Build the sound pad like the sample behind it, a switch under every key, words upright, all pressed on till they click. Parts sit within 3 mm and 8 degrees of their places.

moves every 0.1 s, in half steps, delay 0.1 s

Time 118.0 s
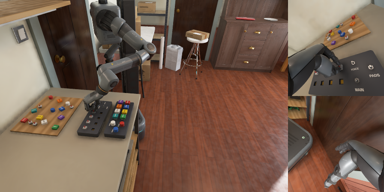C535 R400725671524597509410526464096t517487622i529606623m506607625r482607621e457599663 L429654435496600499597504525000t517464623i524443625m506456575r487460567e505596512

Lt500499500i500501500
Li500501500
L500500500
L500492500t500507500i501493500
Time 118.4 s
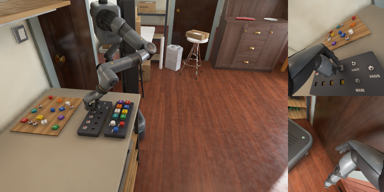C535 R400725671524597509410526464096t517487622i529606623m506607625r482607621e457599663 L429653436496600499597504525000t517464623i524444625m506456575r487460567e505596512

L498476500t500512500i501488500
L481464496500496500500t500511500
L453458491500488500500
L424460483500482500500i500498500
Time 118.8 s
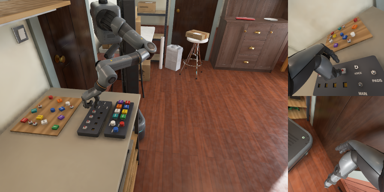C535 R400725671524597509410526464096t517487622i529606623m506607625r482607621e457599663 L424646435496600499596504529014t517474623i525433625m506456575r487460567e504595509

L406470477502476500500
L395480476500474498500
L394488476500472498500
L394492476500472500500
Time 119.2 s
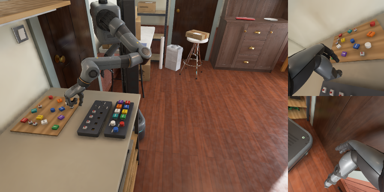C535 R400725671524597509410526464096t517487622i529606623m506607625r482607621e457599663 L403642429498600499589502546015t517475623i525432625m506456575r487460567e494601497

L394496476500472500500
L395500476500472500500
L395504474500472500500
L394508476500472500500
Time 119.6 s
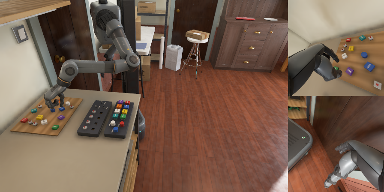C535 R400725671524597509410526464096t517487622i529606623m506607625r482607621e457599663 L380641424499600499577501564015t517475623i525432625m506456575r487460567e475608486

L394512476500472500500
L398520477500474500500
L404526478500476500500
L417532481500478500500
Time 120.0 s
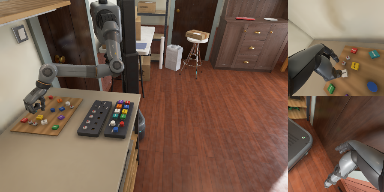C535 R400725671524597509410526464096t517487622i529606623m506607625r482607621e457599663 L358645419500600500563501578015t517475623i525432625m506456575r487460567e451612480

L437536486502482500500
L459536491500490500500
L481530496500496500500
L494520499500498500500
